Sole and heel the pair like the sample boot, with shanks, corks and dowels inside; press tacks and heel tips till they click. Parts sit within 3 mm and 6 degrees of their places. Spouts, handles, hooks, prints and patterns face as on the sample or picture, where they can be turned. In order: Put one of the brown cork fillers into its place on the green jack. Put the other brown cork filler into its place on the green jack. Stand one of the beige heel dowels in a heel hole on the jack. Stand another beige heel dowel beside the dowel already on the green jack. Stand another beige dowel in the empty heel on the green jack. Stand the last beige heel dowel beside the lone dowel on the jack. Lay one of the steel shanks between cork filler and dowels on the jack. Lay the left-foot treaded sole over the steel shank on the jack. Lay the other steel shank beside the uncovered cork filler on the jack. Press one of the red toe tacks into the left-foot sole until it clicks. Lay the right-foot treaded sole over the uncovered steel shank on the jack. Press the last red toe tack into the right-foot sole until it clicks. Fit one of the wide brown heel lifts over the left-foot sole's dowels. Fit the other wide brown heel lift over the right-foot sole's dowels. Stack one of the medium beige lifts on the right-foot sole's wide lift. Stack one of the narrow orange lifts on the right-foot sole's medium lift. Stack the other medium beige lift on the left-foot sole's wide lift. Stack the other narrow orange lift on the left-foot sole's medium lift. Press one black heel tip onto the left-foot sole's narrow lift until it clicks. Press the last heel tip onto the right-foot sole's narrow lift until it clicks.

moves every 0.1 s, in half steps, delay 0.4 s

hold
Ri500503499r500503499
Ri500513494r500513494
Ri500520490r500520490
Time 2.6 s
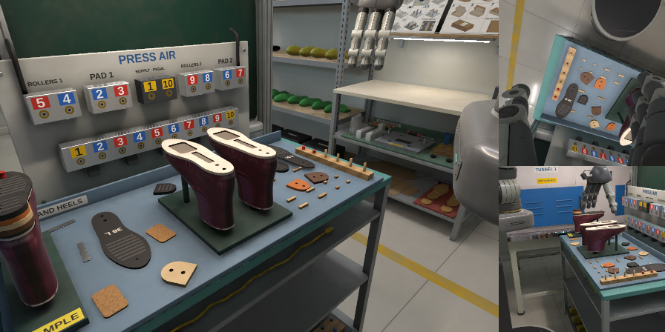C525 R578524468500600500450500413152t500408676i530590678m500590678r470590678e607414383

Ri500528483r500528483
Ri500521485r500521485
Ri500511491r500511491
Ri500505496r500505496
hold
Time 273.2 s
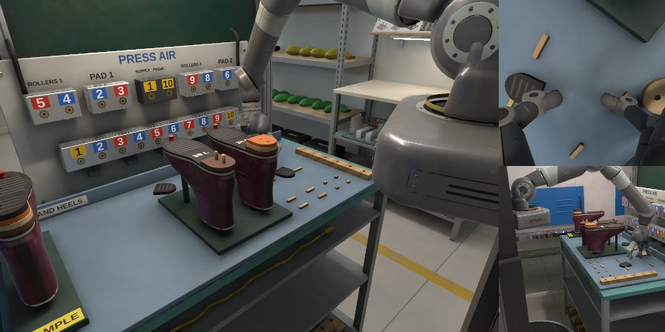C525 R502611491506598479406512531053t500461662i530625657m500537664r470623659e529475441

R507500475r500504496
R506500479
R505500485
Rr500504495
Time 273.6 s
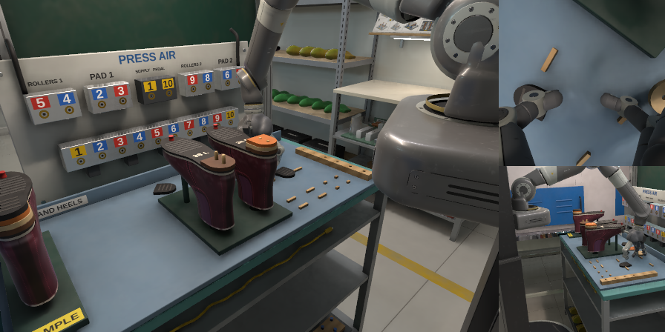C525 R504611485505598480406512531053t500461662i530625657m500537664r470623659e529471439

hold
Rr500505495
Rr500505494
R500498500r500505494
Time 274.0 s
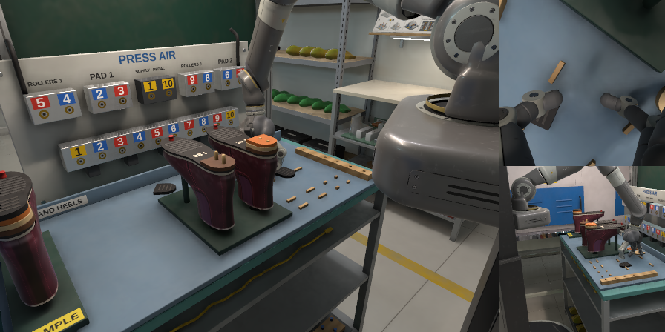C525 R505611480506598480405512531053t500461662i530625657m500537664r470623658e529468437

R500496502r500504496
R499490504r500503497e493494493
R499480504502498500500e494486489
R494474507504490501500r500502498e500482490
R488474518506474501500
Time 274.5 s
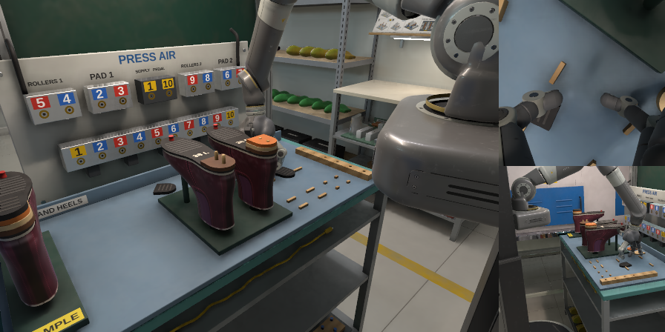C525 R505611480506598479406512531053t500461662i530625657m500537664r470624658e529468437

R470480526507458504500
R447492530509442504500
R428502532511432506500
R416506530510428510500
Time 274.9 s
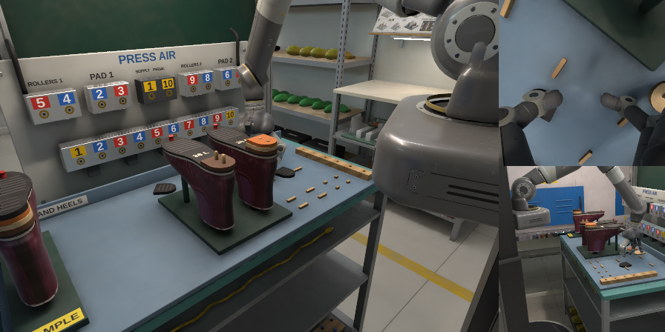C525 R504606482506598482404511525053t500461662i530625657m500537664r470624658e528465436

R414508523510430512500
R415506515508436512500
R425504505506444509500
R444504497505454507500
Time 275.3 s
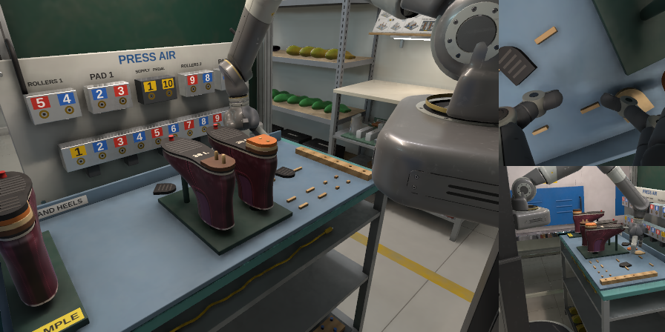C525 R491605489508599492402506479053t500461662i530625657m500537664r470623658e526467435

R462506494503468507500
R480510496501482504500
R494512499
R498508500
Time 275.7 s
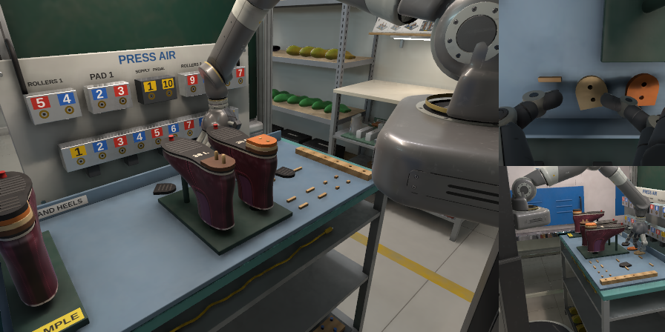C525 R474606492503600499423502437053t500461662i530625657m500537664r470623658e523473436

R500502500500500502500
hold
R502498500500500500500
R500504500
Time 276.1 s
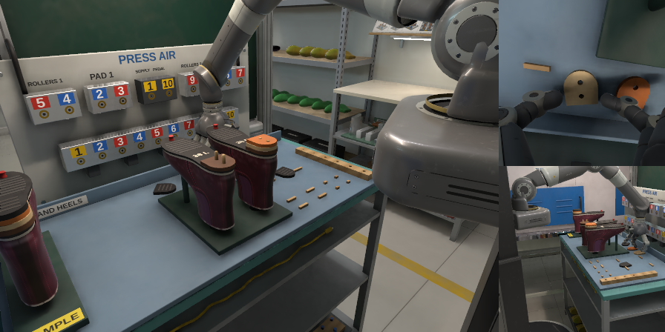C525 R470608491500600500431500428053t500461662i530625657m500537664r470623658e522476436

R502516500
R502522500
R502520500
R500514498
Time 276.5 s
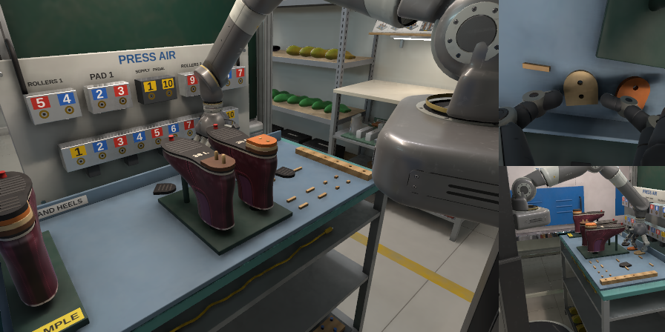C525 R470609491500600500431500427053t500461662i530625657m500537664r470623658e522476436

R500508498
R500504500
hold
hold
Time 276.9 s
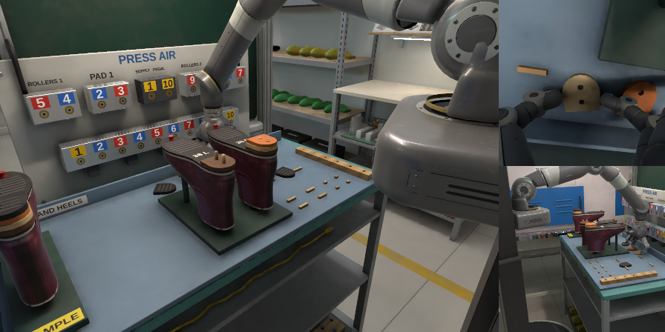C525 R470613491500600500431500427053t500461662i530625657m500537664r470623658e522479437

Rt500508496m500493496r500501499
R500500500t500503499m500495499
Rt500507498i500495504m500489497r500499501
Rt500502500i500493505m500496500r500498502
Rt500501500i500493505m500497499
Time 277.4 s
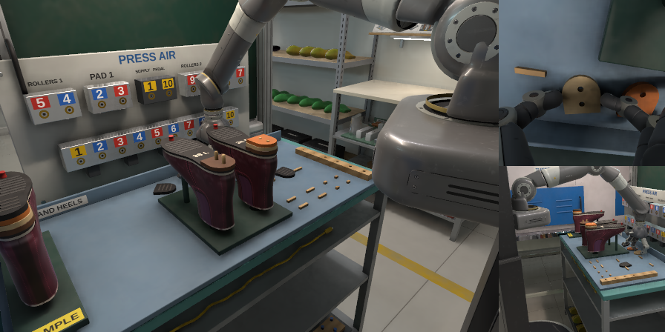C525 R470614491500600500431500427053t500461662i530625657m500537664r470623658e522479437

hold
hold
R500500500t500503498i500500501m500497498
hold
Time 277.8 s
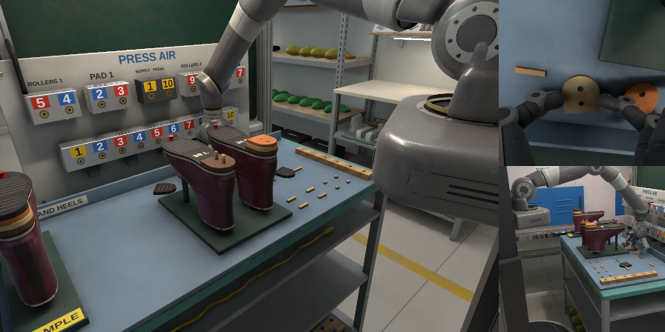C525 R470613491500600500431500427047t500464660i530620660m500533663r470621660e522479437

R500498500
Ri500498501m500495498
hold
Rt500504498i500498501m500493497r500498501
Rt500505498i500498501m500492497r500498502
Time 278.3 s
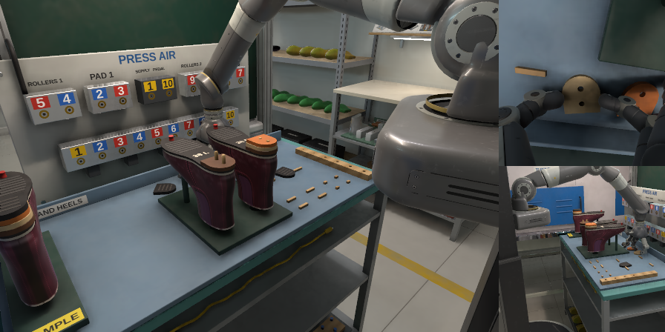C525 R470614491500600500431500427047t500463660i530618663m500534662r470621661e522479437

Ri500498502m500491497r500498501
Rt500506498i500498502r500496503
R500498500i500498502m500490496
R500496500t500507498i500497502m500489496r500494504
R502496500
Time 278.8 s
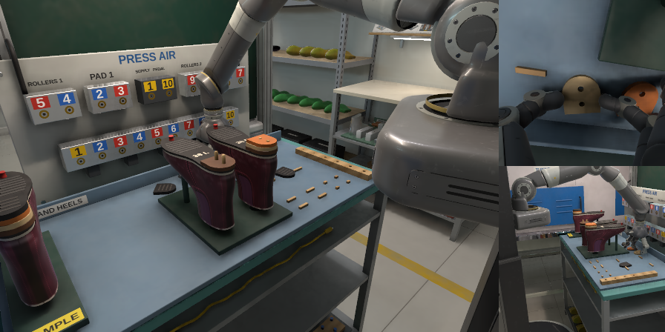C525 R470613491500600500431500427048t500463660i530614665m500534662r470619662e522479437

R502494500t500508497i500498501m500487495r500495504
R502486500500502500500t500509497i500498501m500486495r500496503
R504476501500506500500
R508464502500512500500t500510496i500498501m500485494
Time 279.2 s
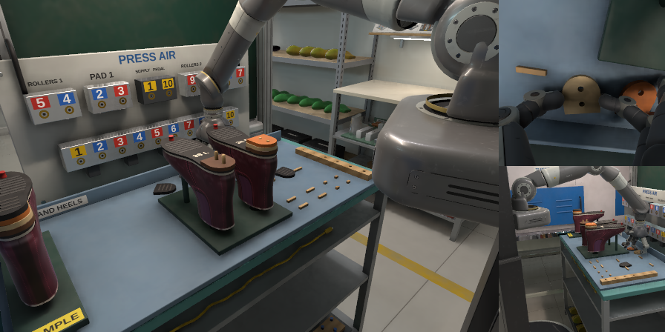C525 R470613491500600500431500427047t500463660i530612667m500534662r470614665e522479437

R511452504500518500500i500498501m500484494r500498501
R514434503500526498500t500511496i500498502m500483493r500497501
R513416499500530498500
R512402490500528500500t500512495i500497502m500481492r500497502
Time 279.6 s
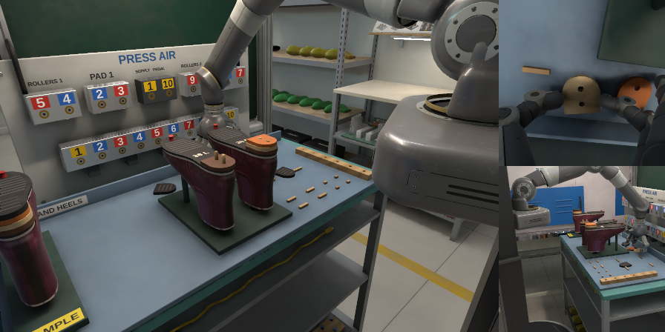C525 R471609491500600500429500430047t500463660i530609668m500534662r470610668e522476437

R513396484498522500500i500499501
R513396474498514500500
R514400464498508500500t500513495i500499500m500479491r500497501
R514406454t500514495i500500499m500478491r500497501e519428447
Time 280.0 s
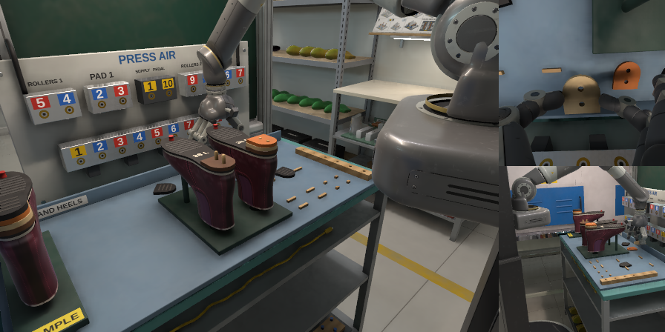C525 R474593492500600501416500445047t500463660i530608670m500534662r470607670e525465433

R512416443498498498500t500514494i500499500m500478490r500498501e520432443
R509432426t500515494i500496502m500477490r500498501
R510448412498496498500
R508464402498494498500t500516493i500495503m500475489r500498502
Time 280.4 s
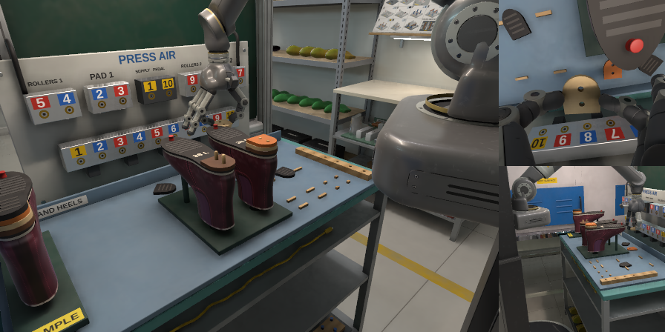C525 R477570485499600500411499454047t500463660i530606671m500534662r470604672e530447424

R505474395498494498500
R504480391498494500500t500517493i500497502m500474488r500497502
R506484391500494500500
R506488391498494498500t500518492i500497501m500473487r500499500
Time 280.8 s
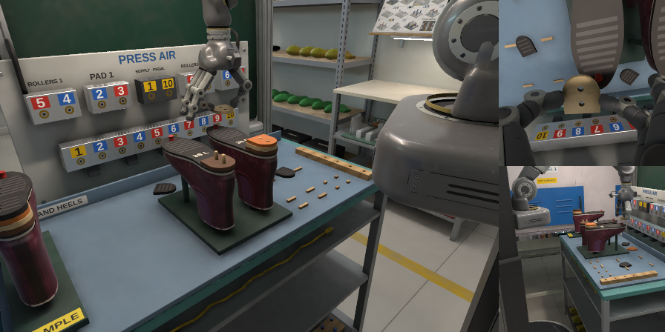C525 R479556468500600501412500452047t500463660i530602673m500534662r470601673e536432411

R504490391498494498500t500519492m500472487r500498500
R504494391498494500500i500498501m500471486r500497501
R506496391498494500500i500498501
R507504395498494500500
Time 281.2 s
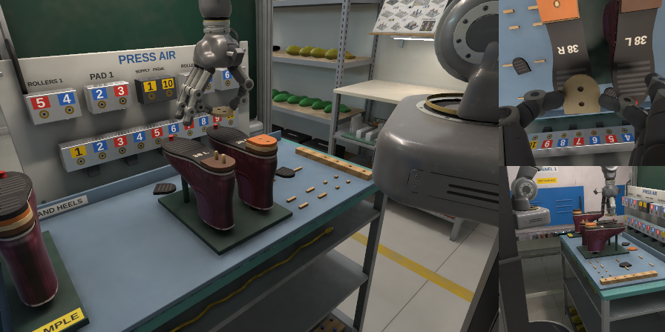C525 R481551444500600501414500449047t500463660i530599675m500534662r470599675e542422397

R506514403498494500500
R504524423
R503532447500496500500
R501532474
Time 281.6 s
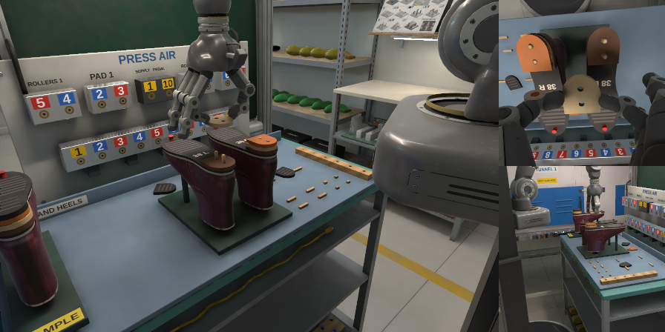C525 R482550419500600501417500445047t500463660i530596676m500534662r470596675e547416385

R500524492t500519491i500499500r500499501
R500514498498500500500
hold
hold
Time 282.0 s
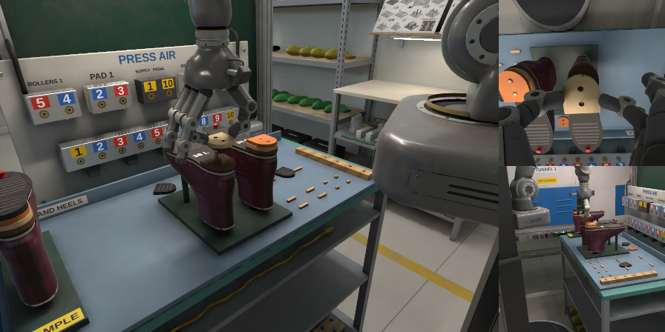C525 R483556404500600501419500442047t500463660i530596676m500534662r470596676e547415380

hold
R500502502
R500506502498500498500
R500510500
R500510500
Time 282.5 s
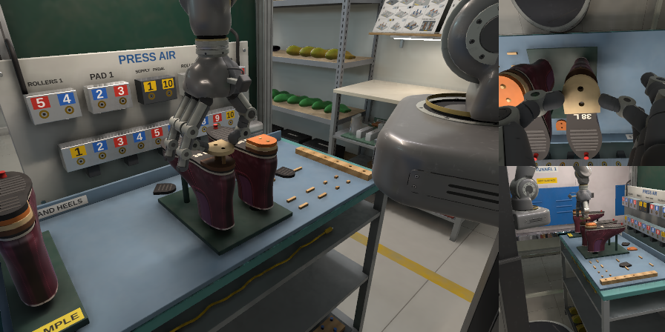C525 R483559404500600500419500442047t500463660i530595676m500534662r470595677e545416381

R500510500
R500510500500502500500
R500510498
R500512498
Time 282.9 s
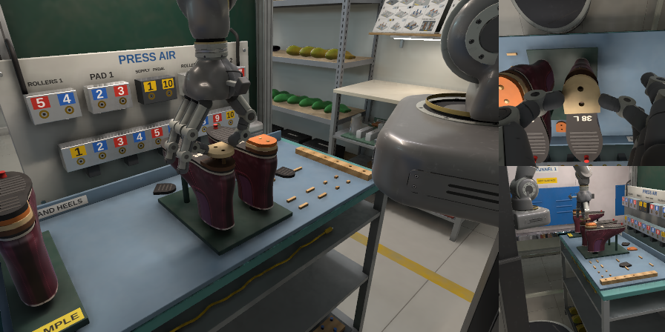C525 R483560404501600499419501442047t500463660i530595676m500534662r470595677e544417382

R500512498500502500500
R500514498
R500514498
R500500500
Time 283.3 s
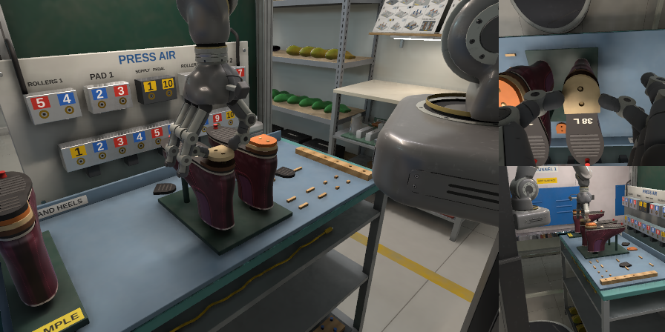C525 R483562404501600499418501443047t500463660i530595676m500534662r470595677e542418383

hold
hold
hold
hold
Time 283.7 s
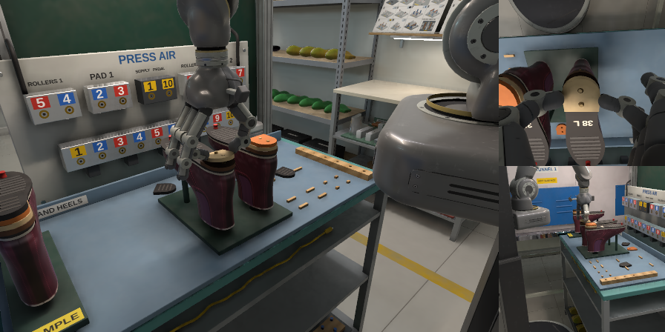C525 R483564404501600500418501443047t500463660i530595676m500533661r470595677e541418383

hold
R500500498m500472487
R500500498505500503500
R501500496513500509500
R503500496518502510500
R501502496516502510500
R500506498511498506500
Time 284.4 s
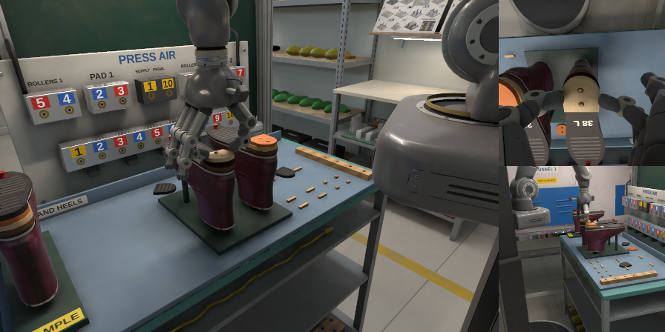C525 R483563404501600499418501443047t500463660i530595676m500533661r470595677e541418383

R500510498
R500514498500498500500
R502516498
R502518498500498500500
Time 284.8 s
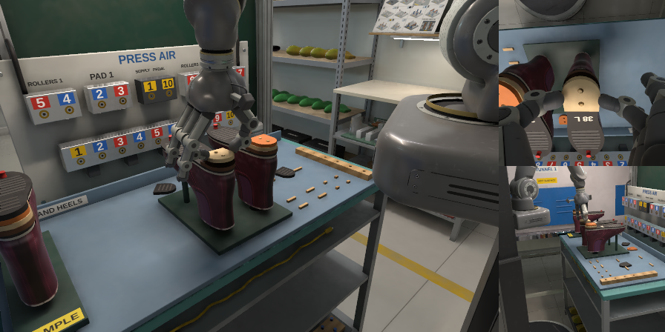C525 R483563403494599511417501444047t500463660i530595676m500533661r470595677e544416378

R500518498
hold
R500500500
hold
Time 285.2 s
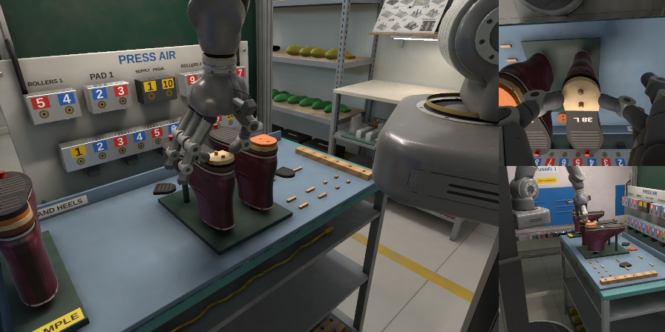C525 R483565403493599512418501443047t500463660i530595676m500533661r470595677e543416377

hold
hold
hold
hold
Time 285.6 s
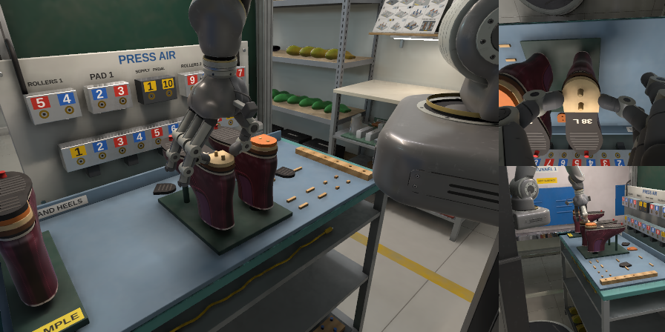C525 R483565403493599512418501442047t500463660i530595676m500533661r470595677e542417377

Rt500514495m500480492
Rt500504499m500494498
Rt500499501m500501500
Rt500498503m500502500
Rt500497505m500504501
hold
R500500500
Rm500501501
Rt500501499
Rt500502497
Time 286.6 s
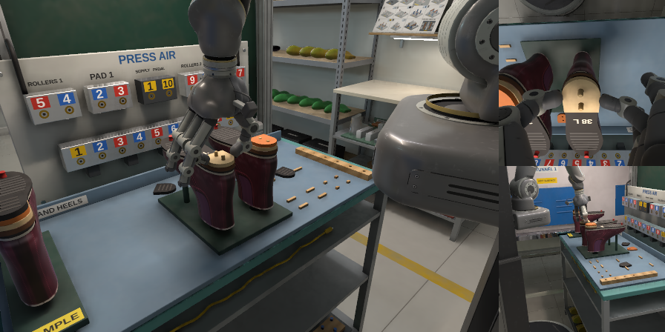C525 R483566403493599512418501442052t500460663i530595676m500535662r470595677e542417377

R500496500t500502496
R500484500t500503496
R498472502t500501499
R487466512498500498500i500514493m500501502r500514492
R474468527498504498500t500497505i500517491m500505509r500517491
